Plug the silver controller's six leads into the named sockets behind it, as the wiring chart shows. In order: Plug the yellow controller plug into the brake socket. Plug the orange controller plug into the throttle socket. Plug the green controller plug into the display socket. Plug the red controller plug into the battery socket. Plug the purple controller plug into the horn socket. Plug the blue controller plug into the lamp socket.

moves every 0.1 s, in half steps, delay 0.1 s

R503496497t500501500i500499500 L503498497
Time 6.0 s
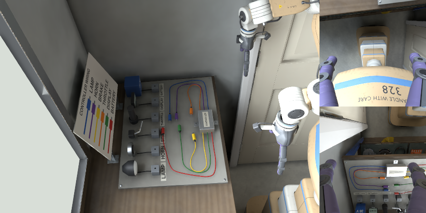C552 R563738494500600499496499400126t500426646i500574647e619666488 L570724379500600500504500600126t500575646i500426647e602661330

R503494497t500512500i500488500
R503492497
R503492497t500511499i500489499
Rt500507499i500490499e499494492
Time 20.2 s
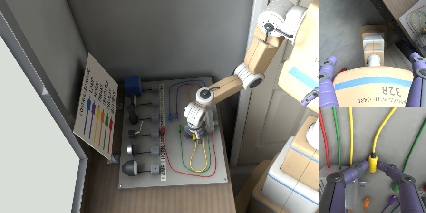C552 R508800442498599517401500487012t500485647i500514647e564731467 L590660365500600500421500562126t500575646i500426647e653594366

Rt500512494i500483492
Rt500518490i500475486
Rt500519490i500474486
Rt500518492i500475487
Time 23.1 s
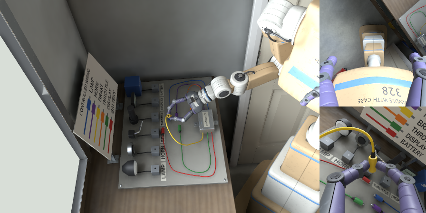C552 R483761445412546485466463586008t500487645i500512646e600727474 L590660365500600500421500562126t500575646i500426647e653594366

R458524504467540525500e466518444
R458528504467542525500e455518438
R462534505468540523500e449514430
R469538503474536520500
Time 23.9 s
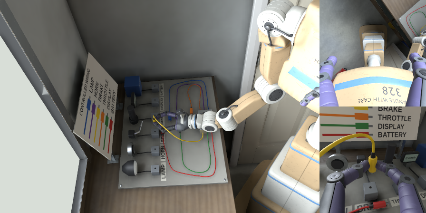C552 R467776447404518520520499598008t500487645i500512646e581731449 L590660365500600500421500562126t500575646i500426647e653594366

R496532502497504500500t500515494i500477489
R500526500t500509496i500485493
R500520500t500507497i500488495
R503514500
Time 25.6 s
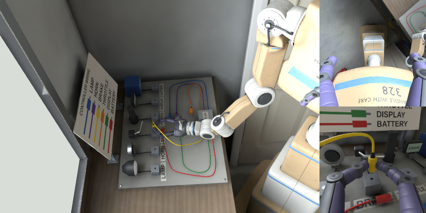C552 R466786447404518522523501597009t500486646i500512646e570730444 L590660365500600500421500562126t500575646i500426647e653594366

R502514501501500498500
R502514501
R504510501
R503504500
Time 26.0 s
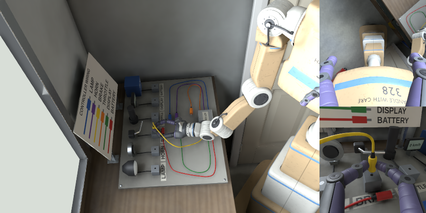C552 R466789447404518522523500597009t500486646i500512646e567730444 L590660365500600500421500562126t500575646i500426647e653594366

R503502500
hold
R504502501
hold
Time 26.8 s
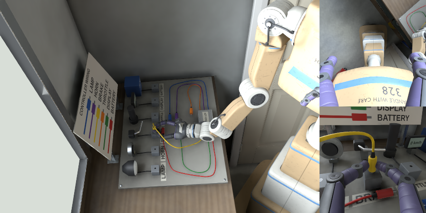C552 R466791447404518522523500597009t500486646i500512646e564729443 L590660365500600500421500562126t500575646i500426647e653594366

Rt500516493i500478489
Rt500520490i500472484
Rt500526486i500464477
Ri500463476
hold
R502504501
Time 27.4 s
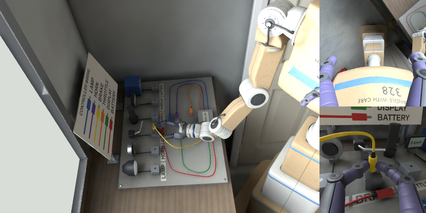C552 R466791447404518522523501597007t500488645i500511646e565730443 L590660365500600500421500562126t500575646i500426647e653594366

R502506501
R504508501
R504508501
R503510503
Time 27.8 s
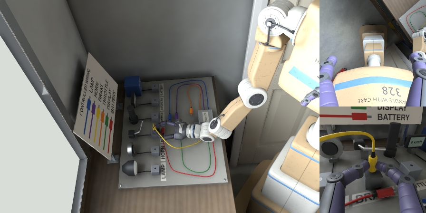C552 R466791447404518522523501597007t500488645i500511646e563729443 L590660365500600500421500562126t500575646i500426647e653594366

R503512503
R503514503
R503514503
R502510501
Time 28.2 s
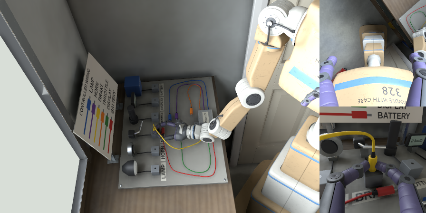C552 R466793447404517522523501597007t500488645i500511646e560729442 L590660365500600500421500562126t500575646i500426647e653594366

hold
R503508503
R503502503
R503494503
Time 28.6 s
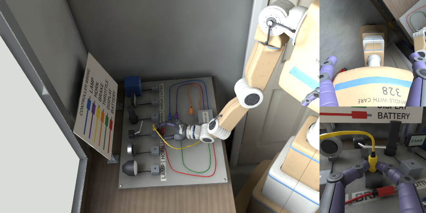C552 R466793447404517522523501597007t500488645i500511646e559728442 L590660365500600500421500562126t500575646i500426647e653594366

R503492503
hold
Rt500520490i500470482
Rt500515493i500476488
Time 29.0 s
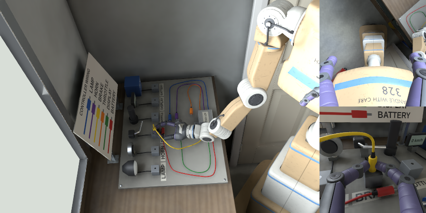C552 R466792447404519522523500597007t500488645i500511646e563729443 L589660365500600500421500562126t500575646i500426647e653594366

Rt500519491i500471484
Rt500522489i500468481
Rt500525487i500465478e508498491
Rt500526486i500463476e511498483
hold
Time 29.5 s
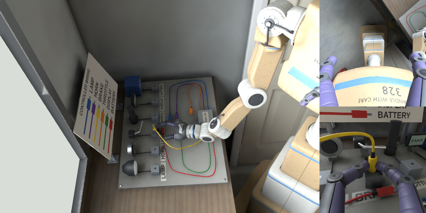C552 R466792447404519522523501597008t500487645i500511646e564729442 L590660365500600500421500562126t500575646i500426647e653594366

Ri500464476e499498486
hold
Re486496489
R502496501
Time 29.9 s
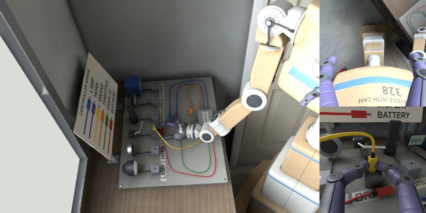C552 R466792447404519522523501597007t500487645i500511646e565729439 L590660365500600500421500562126t500575646i500426647e653594366

Re476496498
Re469496506
Re469498516
Rt500520490i500471484e471500526
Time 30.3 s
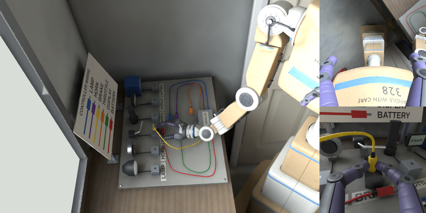C552 R466792447404519522523501597007t500487645i500511646e561728438 L590660365500600500421500562126t500575646i500426647e653594366

R503498500t500507497i500489496
Rt500499500i500501500
R504500501t500497500i500503500
R503498500t500495500i500505500
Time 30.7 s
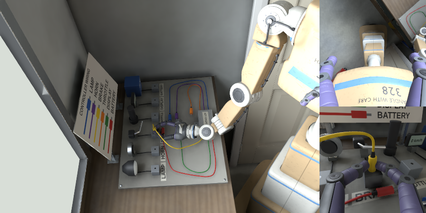C552 R466792447404518522523501597010t500486646i500512646e557728442 L590660365500600500421500562126t500575646i500426647e653594366

R503494500497500497500t500492500i500509500
R506488499493498496500t500492500
R514480499488496490500t500496500
R523476498480496481500e511456392
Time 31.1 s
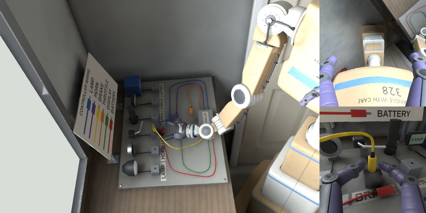C552 R466792447404520521522503597025t500478646i500520646e559727438 L589660365500600500421500562126t500575646i500426647e653594366

R534474499472496472500t500501500e492436387
R541470500466496462500e476424397
R547468502465496458500e468420417
R549466507466500456500e468428438
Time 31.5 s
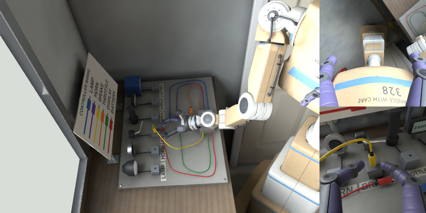C552 R472788446410542511520517596028t500477646i500522646e559714415 L590660365500600500421500562126t500575646i500426647e653594366

R548466514469504456500e471438453
R549466517471506456500e471444466
R546470520477508458500
R541474523482510462500
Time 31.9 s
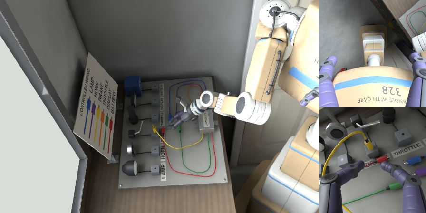C552 R483782448429570499529531590028t500477646i500522646e553701404 L590660365500600500421500562126t500575646i500426647e653594366

R538476523484510466500
R533480522486512470500e485512516
R532484524488512470500e466520532
R532486527490514468500e434514549
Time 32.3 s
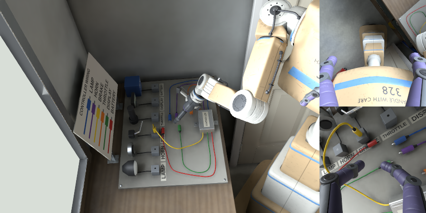C552 R492778453448585494544533583028t500477646i500522646e550698404 L590660365500600500421500562126t500575646i500426647e653594366

R534486531488518467500e404492561
R535486534486522463500e390468565
R534486538486524463500e393450565
R531488544488526464500e406448568
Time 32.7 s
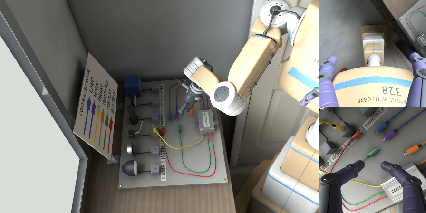C552 R500776459467594493563527573028t500477646i500522646e533696414 L589660365500600500421500562126t500575646i500426647e653594366

R530490548490530468500e420448569
R527492553491536470500e432450574
R521494556492538472500e441454578
R513498560492542475500e450460583
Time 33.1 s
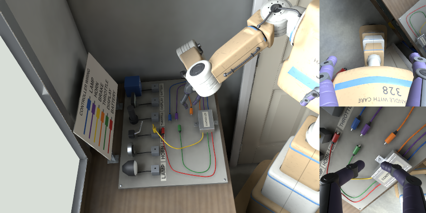C552 R506774468487599491583516554028t500477646i500522646e516686428 L590660365500600500421500562126t500575646i500426647e654594365

R507504555492544478500e459462585
R502510545491546482500e470468581
R499514536493544486500e484488564
R499516523495538491500e494504545
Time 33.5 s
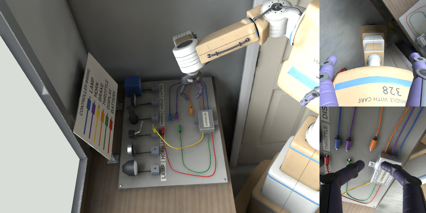C552 R507776480499599486597505523028t500477646i500522646e506678446 L590660365500600500421500562126t500575646i500426647e654594365

R501516511497530495500e499508530
R501512506498522499500
R503506503498514499500
hold
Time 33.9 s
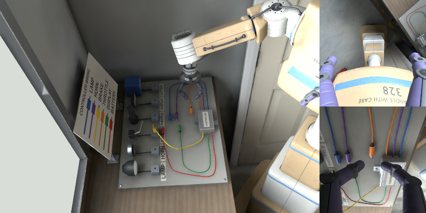C552 R506780483500599483600500499028t500477646i500522646e506678453 L590660365500600500421500562126t500575646i500426647e654594365

R503498500
hold
hold
R503520497
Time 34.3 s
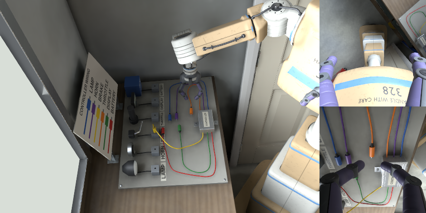C552 R506781483500598483600499496028t500477646i500522646e506679454 L590660365500600500421500562126t500575646i500426647e654594365

R501544493e513538497
R500552490e520556488
R500552490e525562485
R500546490500498503500e526554488
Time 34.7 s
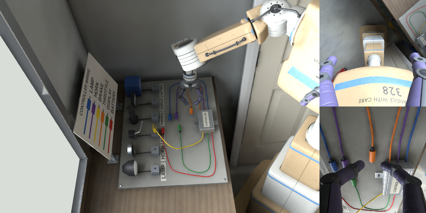C552 R506791481500598482600499497028t500477646i500522646e508686453 L590660365500600500421500562126t500575646i500426647e654594365

R502536491e523542491
R502526494e518532494
R503518497e514522496
R501514498e511518499
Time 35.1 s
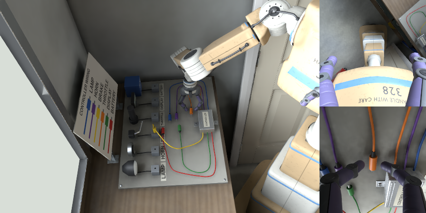C552 R506799479500598482600500498028t500477646i500522646e513696451 L590660365500600500421500562126t500575646i500426647e654594365

R503510500e508514499
Re506508499
hold
Rt500503499i500497499
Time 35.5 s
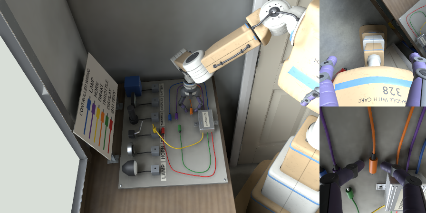C552 R506800479499598483600500497028t500477646i500522646e515698451 L590660365500600500421500562126t500575646i500426647e653594365

Rt500507498i500490497
Rt500512496i500484494
R504498501t500517494i500478491
R504494501t500514495i500481492e504506495
